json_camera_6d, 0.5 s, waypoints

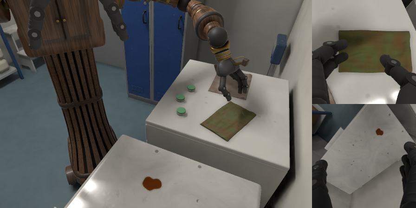R -136 -125 392, -1 77 63, 92 -25 31, 126, tips 0 -75 145, 23 74 147, 0 74 147, -23 74 147. L 317 -43 889, 35 91 21, -78 41 -48, 55, tips 0 37 145, 23 -35 146, 0 -35 146, -23 -100 132. Camera 635, 1 -77 -63
{"right": {"position": [-0.136, -0.125, 0.392], "rotation": [-0.400, -0.583, 0.707, 0.917, -0.249, 0.313], "gripper": 0.126, "thumb": [0.000, -0.075, 0.145], "index": [0.023, 0.074, 0.147], "middle": [0.000, 0.074, 0.147], "ring": [-0.023, 0.074, 0.147]}, "left": {"position": [0.317, -0.043, 0.889], "rotation": [0.522, -0.006, -0.853, -0.777, 0.409, -0.478], "gripper": 0.055, "thumb": [0.000, 0.037, 0.145], "index": [0.023, -0.035, 0.146], "middle": [0.000, -0.035, 0.146], "ring": [-0.023, -0.100, 0.132]}}

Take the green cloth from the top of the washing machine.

{"right": {"position": [-0.136, -0.125, 0.392], "rotation": [-0.400, -0.583, 0.707, 0.917, -0.249, 0.313], "gripper": 0.126, "thumb": [0.000, -0.075, 0.145], "index": [0.023, 0.074, 0.147], "middle": [0.000, 0.074, 0.147], "ring": [-0.023, 0.074, 0.147]}, "left": {"position": [0.319, -0.023, 0.904], "rotation": [0.518, -0.053, -0.854, -0.771, 0.402, -0.493], "gripper": 0.055, "thumb": [0.000, 0.038, 0.145], "index": [0.023, -0.036, 0.146], "middle": [0.000, -0.036, 0.146], "ring": [-0.023, -0.103, 0.129]}}
